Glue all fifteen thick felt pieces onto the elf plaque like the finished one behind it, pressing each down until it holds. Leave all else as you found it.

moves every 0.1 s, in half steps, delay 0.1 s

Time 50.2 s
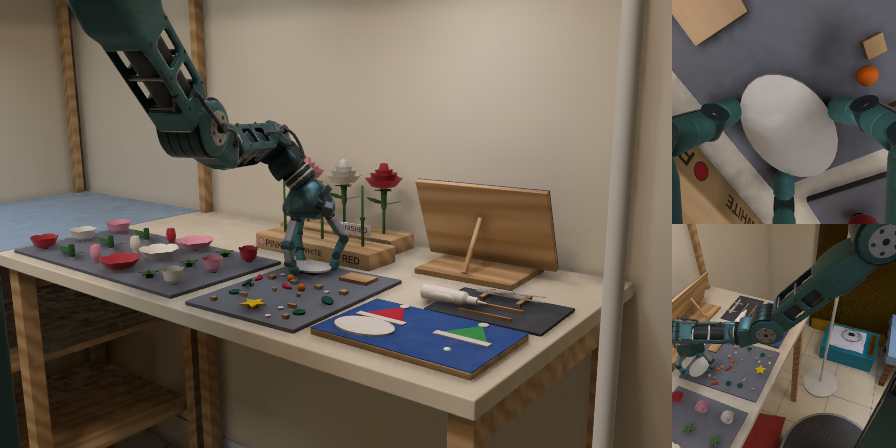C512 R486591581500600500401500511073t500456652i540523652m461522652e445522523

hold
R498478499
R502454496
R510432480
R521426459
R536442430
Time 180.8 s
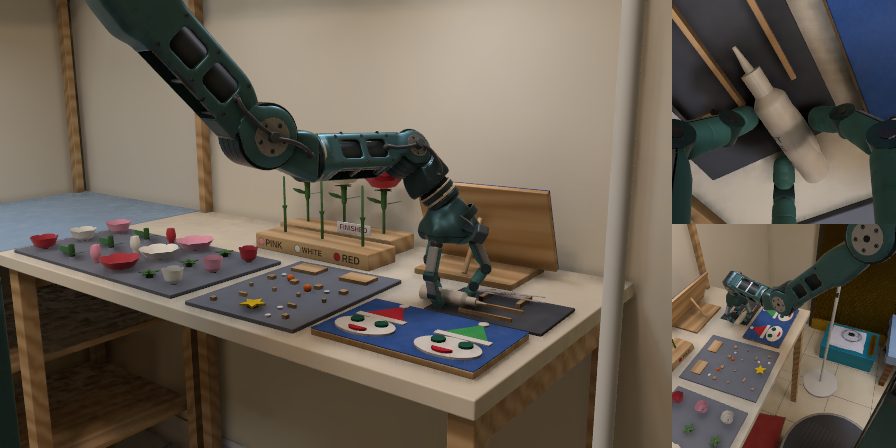C512 R544592532501600501401500514044t500469653i526515653m474515653e472523499

Rt500506500m505497500
Rt500501499i497499499m502499499
hold
hold
hold
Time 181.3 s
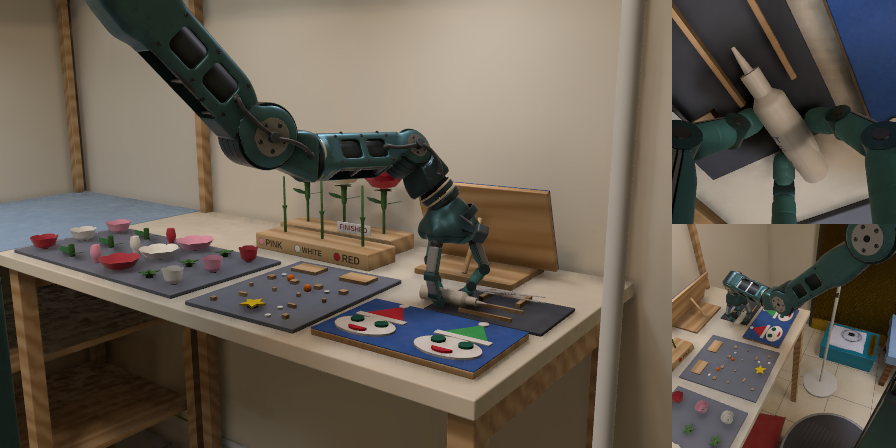C512 R544592532501600501401500514037t500473652i524514653m477513652e472523499

hold
R500486500
R498470499
R492454499
R482444497503502503500
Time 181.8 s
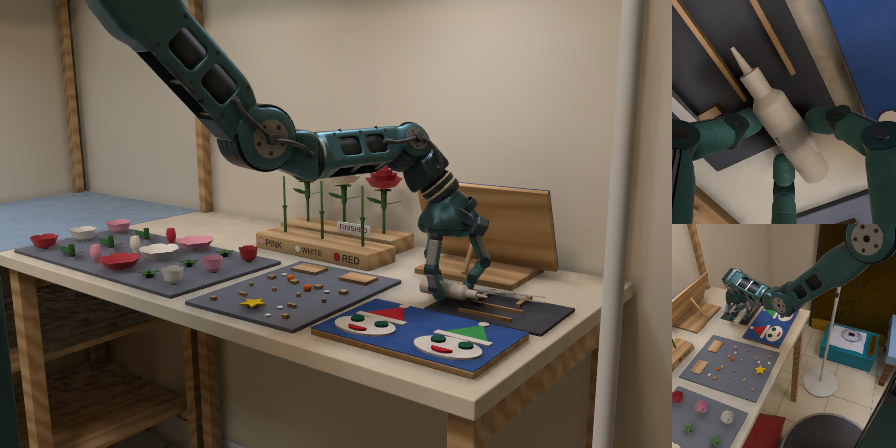C512 R543585532501600501401501514037t500473652i524514653m477513652e470524499

R462442488509506510500
R439450481515510517500
R423464477518512518500
R415474475518512520500
R411486474518512520500
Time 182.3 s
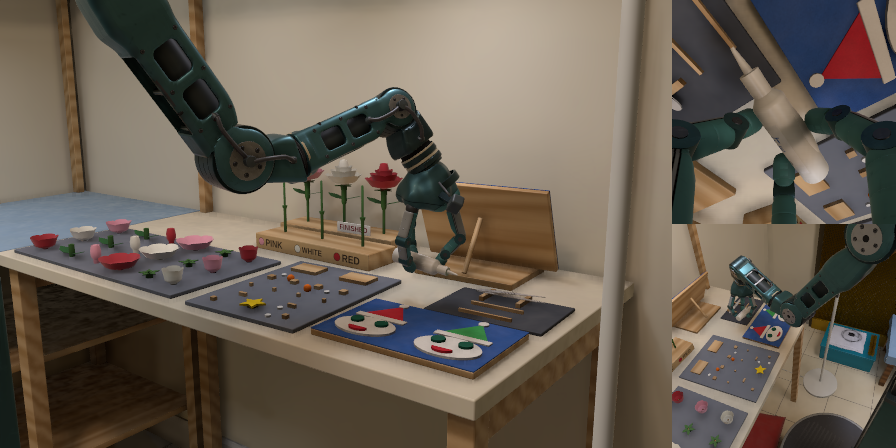C512 R528575528489599513403487521037t500473652i524514653m477513652e462532492

R411492474518512520500
R411498474519512521500
R415504475519512521500
R423512477516510518500
R434516481513508516500
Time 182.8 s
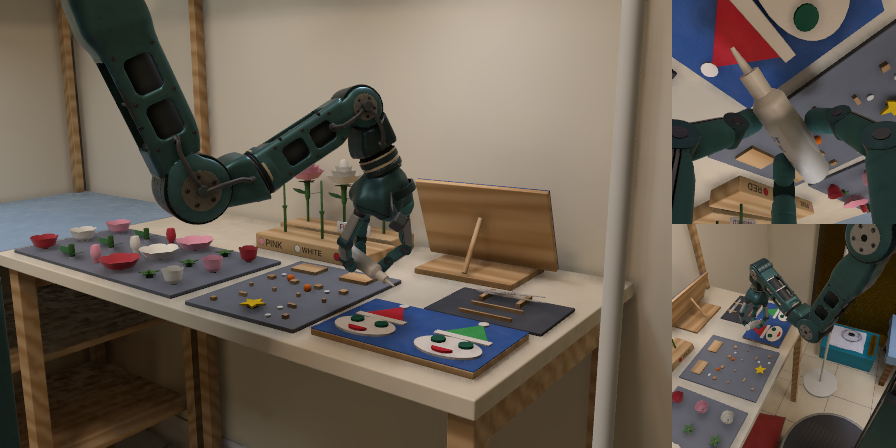C512 R504575521475591532410466527037t500473652i524514653m477513652e448539482

R450516486510506513500
R465512490507506509500
R481508494
R494502500501500503500
hold
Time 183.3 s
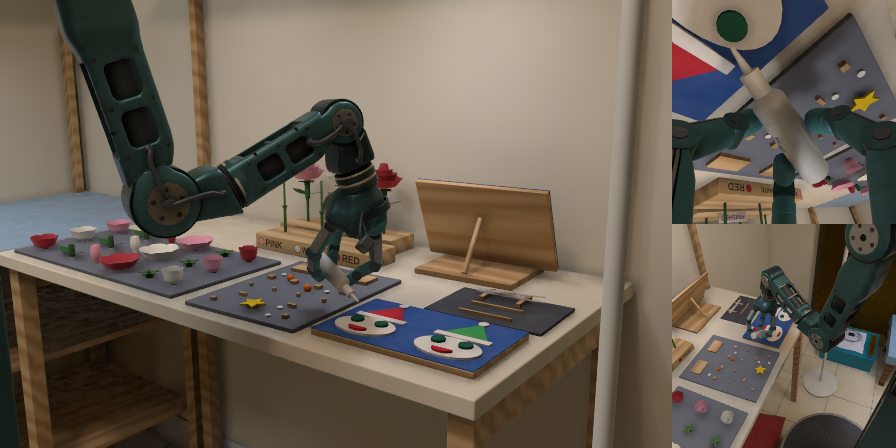C512 R497577520471588537413460528037t500473652i524514653m477513652e442541478

hold
R499510497
R497520497
R496522498
R498516499
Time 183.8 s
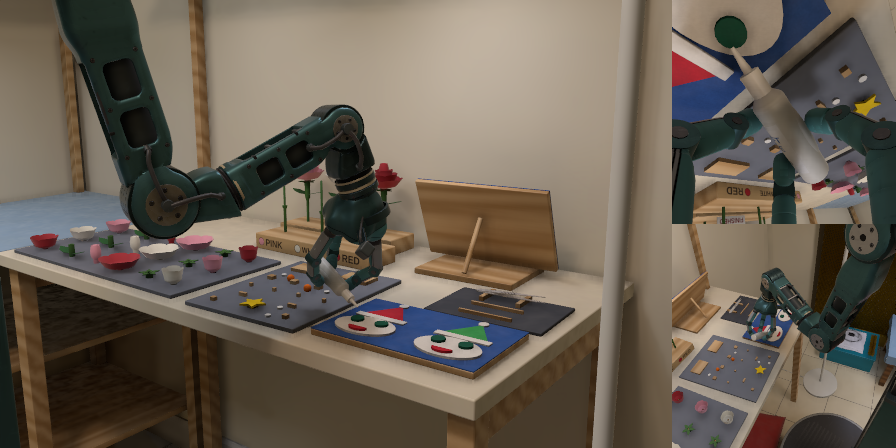C512 R497580519471588536413460528037t500473652i524514653m477513652e441541477

R500508500
R500504500
R500502500
hold
hold
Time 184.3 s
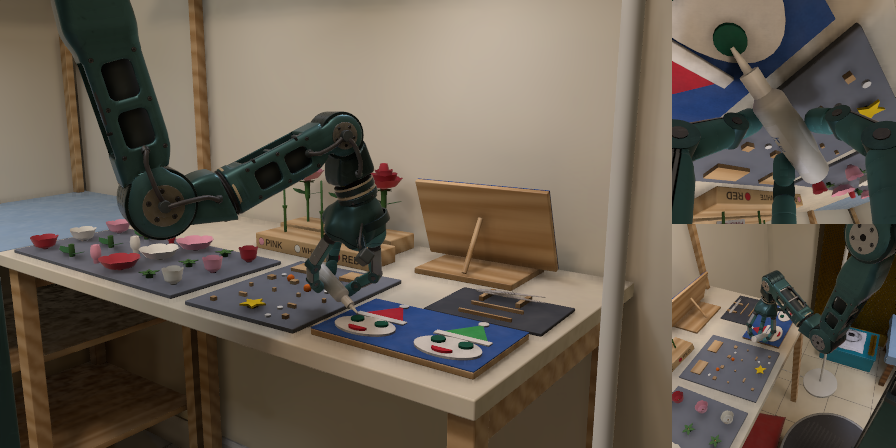C512 R497582519471588537413460528037t500473652i524514653m477513652e440541477

hold
Rt500504499i494497497m505497498
Rt500506498i492495496m507496497
Ri491495496m508496497
hold
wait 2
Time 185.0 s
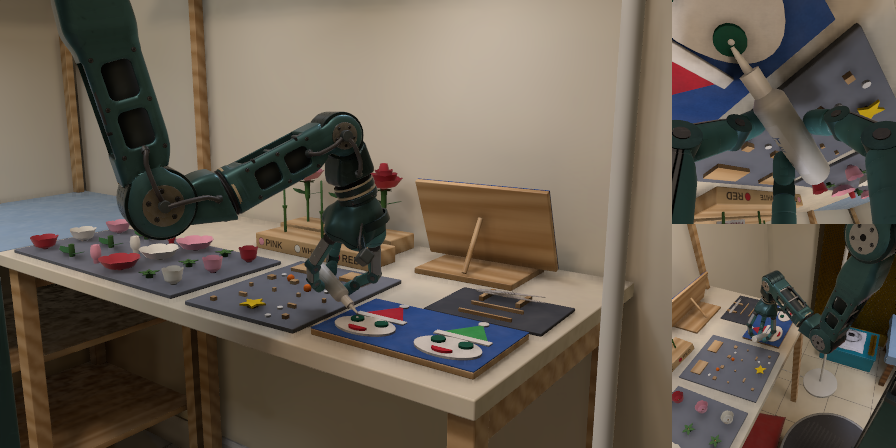C512 R497582519471588537413460528032t500476651i522513652m480512651e440541477

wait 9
Rt500502500i494497498m503498499
Rt500501501i496497499m502499500
Rt500500501i497498499m501500500
Rt500499500i497498499
Ri497498499m500500499
Ri497498499
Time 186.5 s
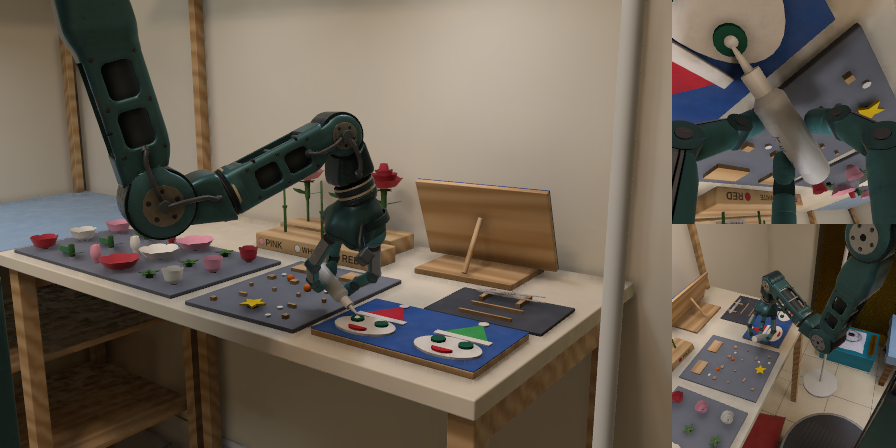C512 R497582519471588537413460528034t500475652i523514652m479512652e440541477

Rt500499500i498499499m499500500
R501500498
R504496484
R507494473
R509502469
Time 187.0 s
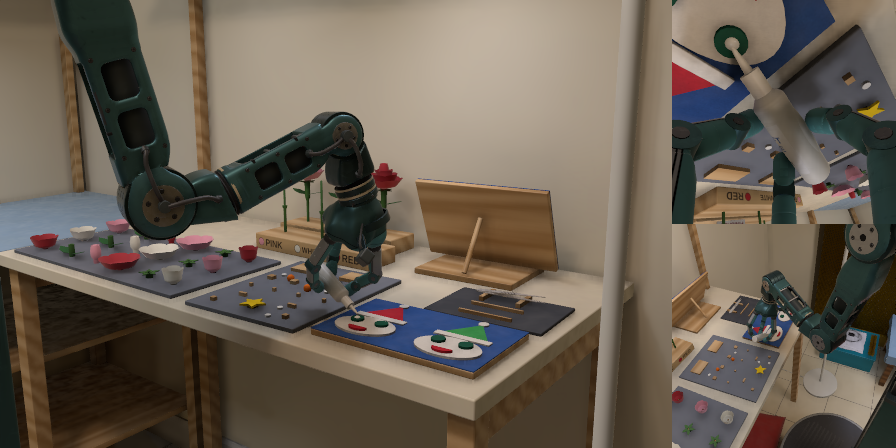C512 R498581517471588536413460528036t500474652i524514652m478513652e441541477

R507510473
R503510482
hold
R500502500
hold
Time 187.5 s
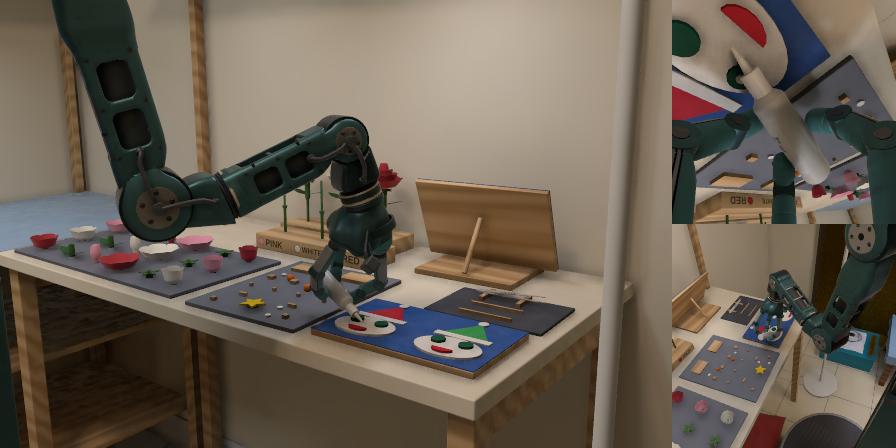C512 R499583513471588537413460528036t500474652i524514652m478513652e440541475

Rt500501500i496498499m501499500
Rt500504499i492495497m506497498
Rt500505499i491495497m507496498
Ri491495497
Rt500504499m506497498
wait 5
Rt500501500i493496498m503498499
Rt500500499i495497498m501499499
Rt500499500i496498499
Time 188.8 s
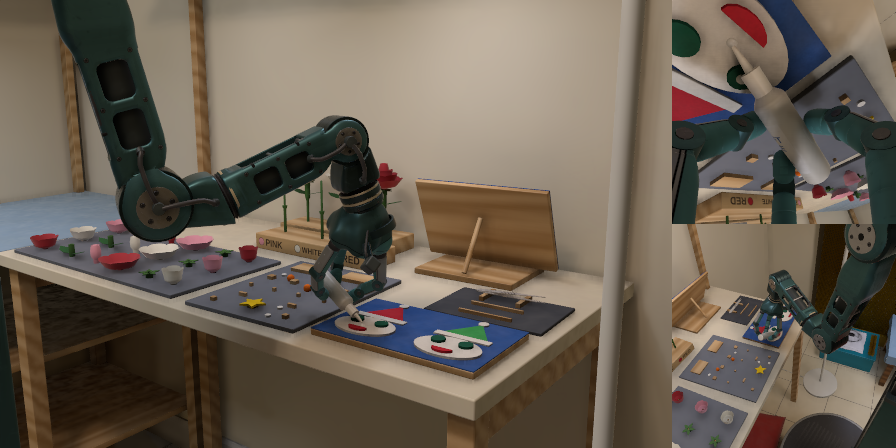C512 R499583513471588537413460528032t500476652i523513652m480511651e440541475

Rm500500499
Rt500499500i497498499m499500500
hold
Ri497498499
R503498499t500499501
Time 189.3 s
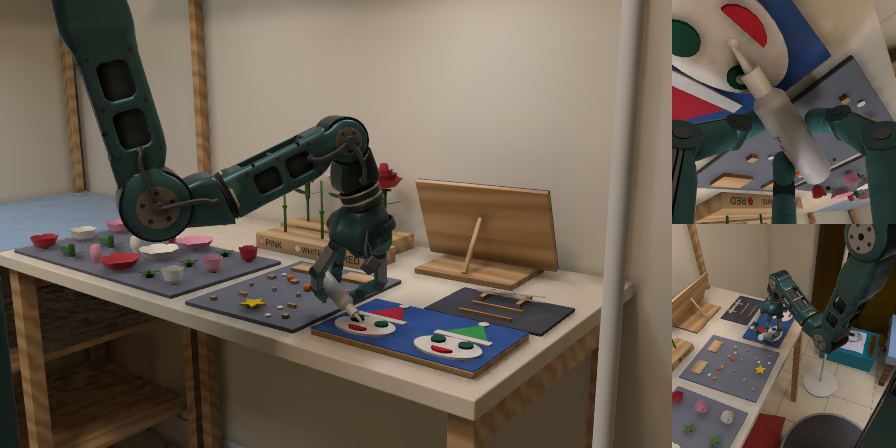C512 R499583513471588537413460528034t500475651i524514653m479512651e440541475

R513490499i497499499
R527486498m499500500
R533492499
R531502498
R520504500
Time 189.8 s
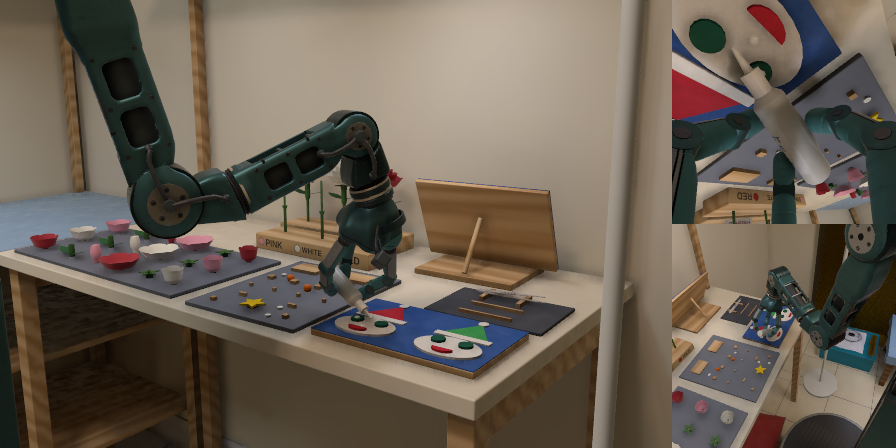C512 R505581512471588537413460528036t500474652i524514653m478512651e445540477

hold
hold
hold
R500500500t500503499i494496498m504498499
Rt500505498i491495496m507496498
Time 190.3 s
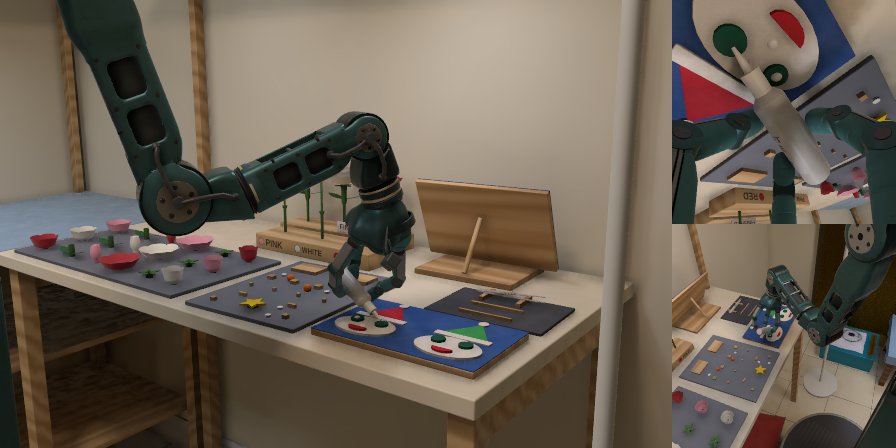C512 R506582513471588537413460528034t500475652i523514653m479512651e446540477

Rt500505498i490494496
Rt500505498m506496498
hold
hold
hold
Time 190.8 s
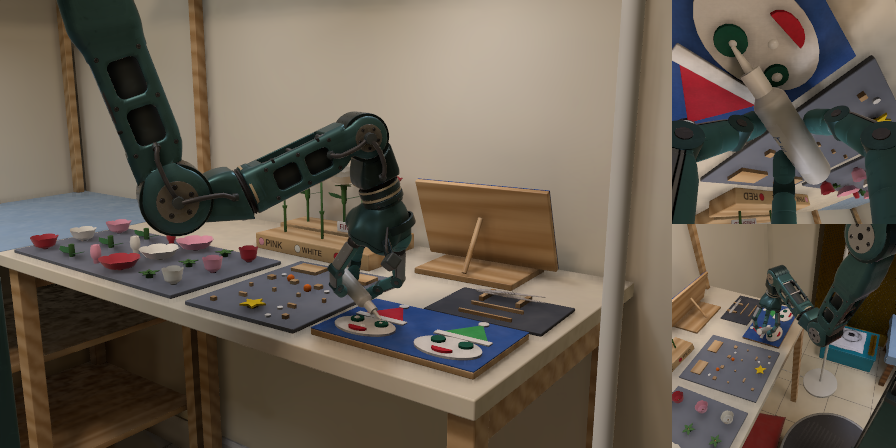C512 R506582512471588537413460528031t500477651i523513652m481511651e446540477

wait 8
Rt500502500i493496498m503498499
Rt500501500i494497498m502499499
Rt500500501i495497499m501499500
Ri496498499m501500500
Rt500499500m501500500
Ri496498499m500500499
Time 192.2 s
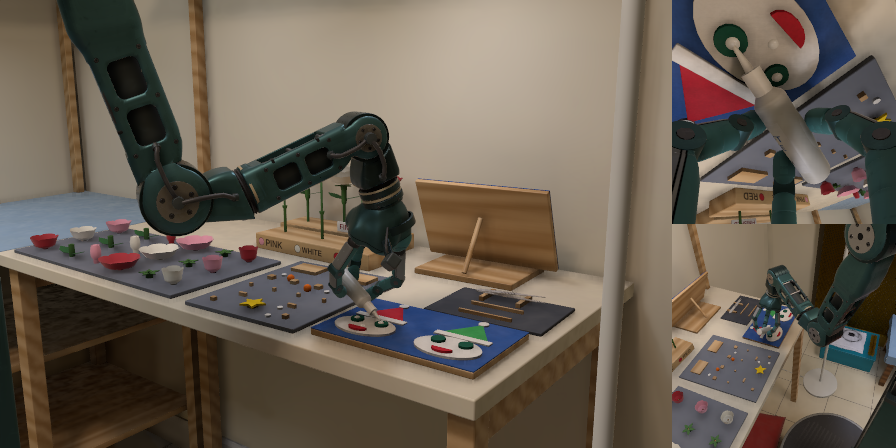C512 R506582513471588537413460528033t500476652i524514653m480512652e446540477

Rm499500500
R502498501i497498499
R514494504
R531488509
R550486514
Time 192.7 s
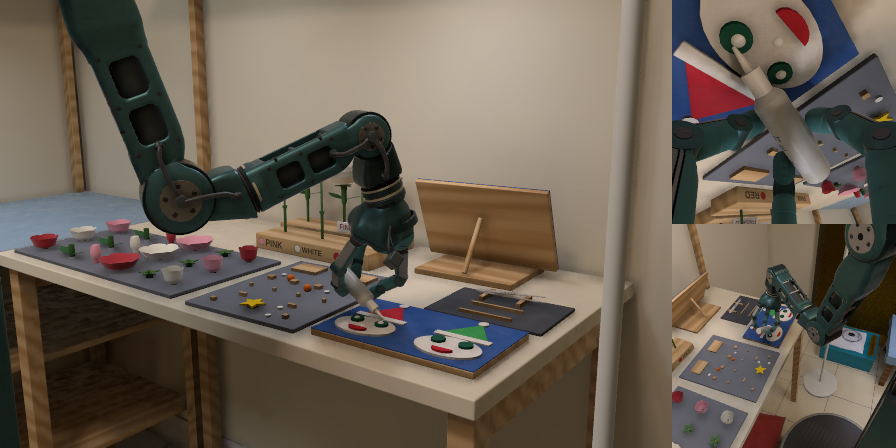C512 R509580513471588537413460528034t500475652i524514653m479512652e449539478

R564492518t500499500
R570504520
R565514521
R548518516
R533516509
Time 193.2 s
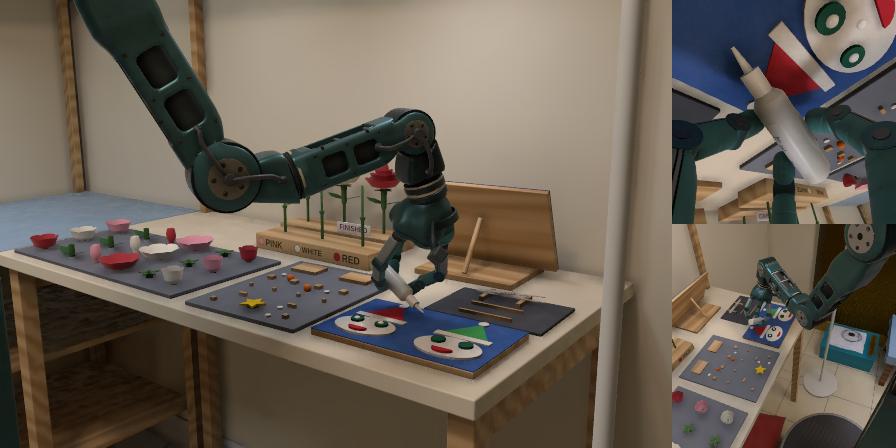C512 R524582518470588536413459528035t500474652i524514653m479512652e463533482

R516508504
hold
R500500500
hold
Rt500502499i495497498m502499499
Rt500505499i491495497m506497498
Rt500506498i490494496m507496497
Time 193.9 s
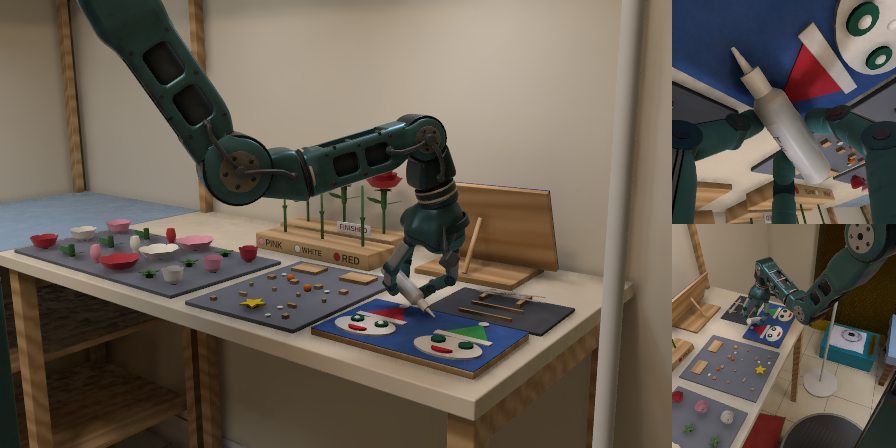C512 R526583519471588537413460528034t500475652i523513653m480512651e465532483

hold
hold
hold
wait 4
Rt500502500i493496497m503498499
Rt500501500i494497498m502499500
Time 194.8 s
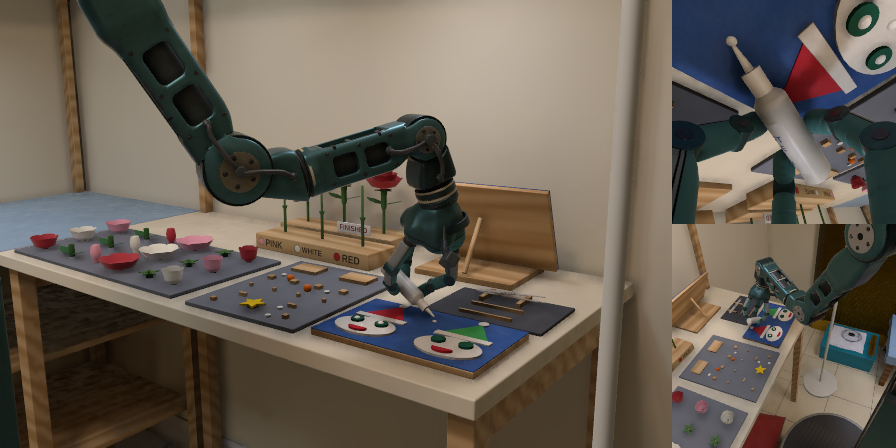C512 R526583519471588537413460528031t500477651i523513653m481511651e465532483

Rt500499500i495497498m501500500
Ri496498498
Rt500499500i496498499m500500499
Rm499500500
Ri496498499
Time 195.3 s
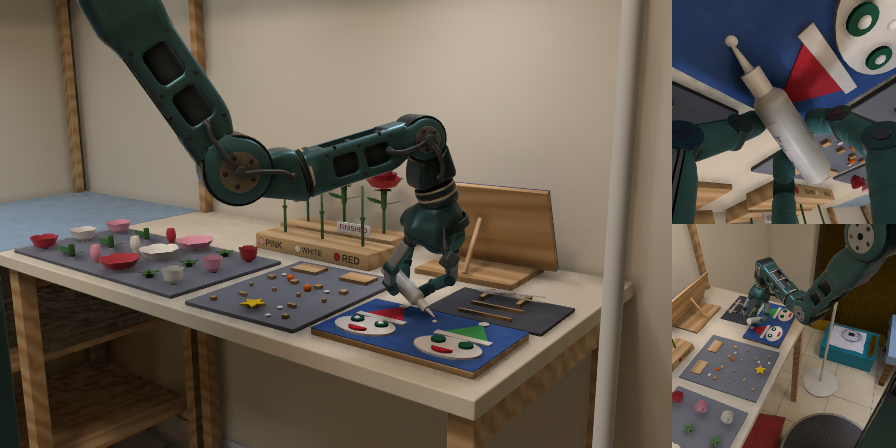C512 R526583519471588537413460528034t500476652i524514653m479512651e465532483

R499498497
R499492487i497498499
R498484469t500499501
R496480448502500501500
R494480432
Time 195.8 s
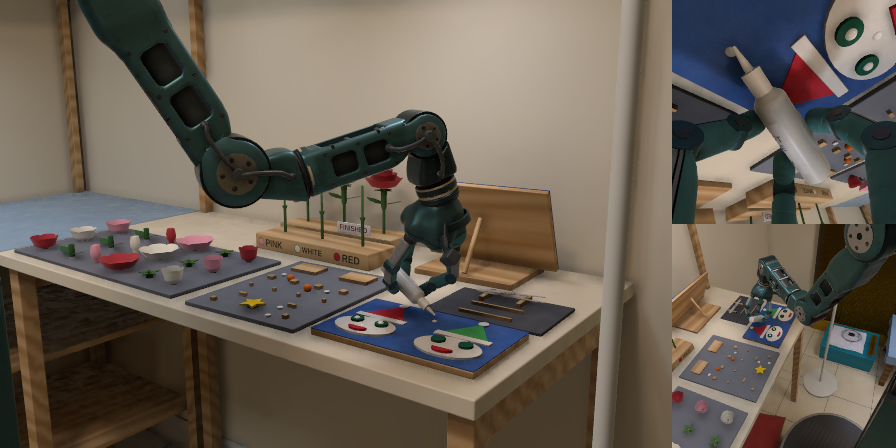C512 R526580513471588537413460528035t500475652i524514653m479512652e464533480

R494492426
R493504430500500500500
R493512445
R496512462
R500508480
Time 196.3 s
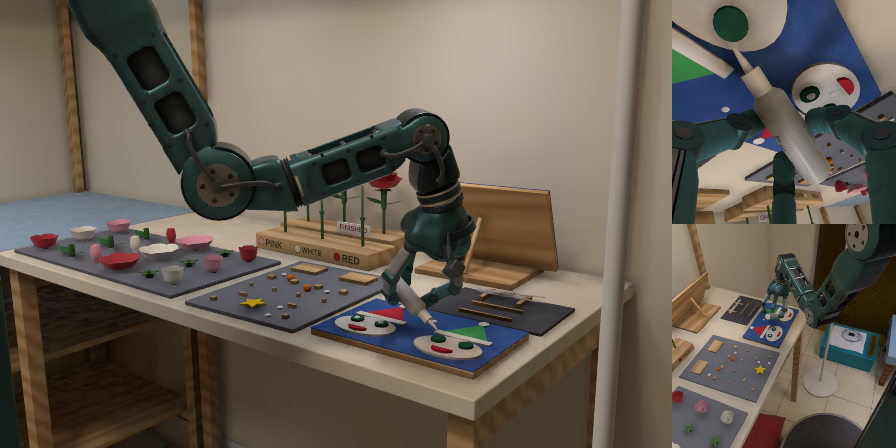C512 R524581497471588537413460528035t500474653i524514653m479512652e461535474

hold
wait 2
Rt500503499i493496498m503498499
Rt500505498i490494496m506496498
Rt500505498
hold
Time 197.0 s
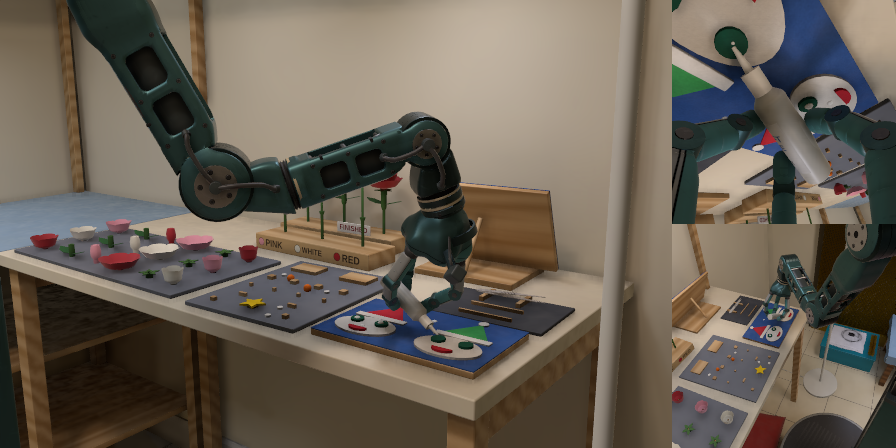C512 R524581496471588537413460528031t500476652i523513653m481511651e461535474

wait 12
Rt500502499i493496497m503498498
Rt500501499i494497497m502499499
Rt500500499i495497498m501500500
Rt500499500i496498499
Rm500500501
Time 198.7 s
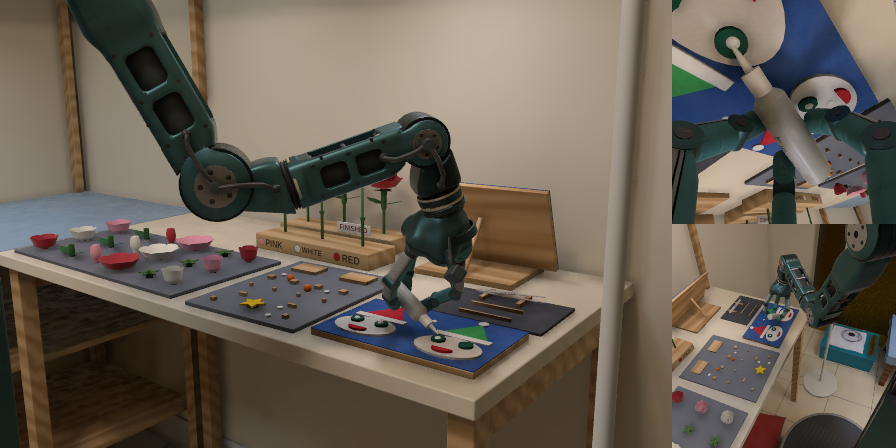C512 R524581496471588537413460528033t500476651i523513653m480512652e461535474

Ri496498499
Ri496498499
R501500498m500500499
R504496486i497498499
R509492473t500499501
